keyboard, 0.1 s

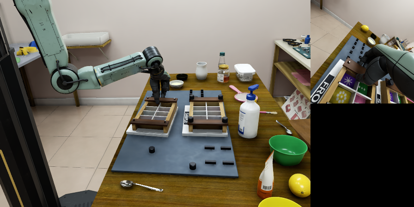R -16 502 1122, 0 100 -1, 27 1 96, 31, tips 19 30 149, 31 80 150, 8 81 150, -14 52 67. Base. Camera 577, -3 43 90, 100 7 0

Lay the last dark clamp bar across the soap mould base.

> x14 thumb 0 -2 0 index 1 1 0 middle 0 1 0
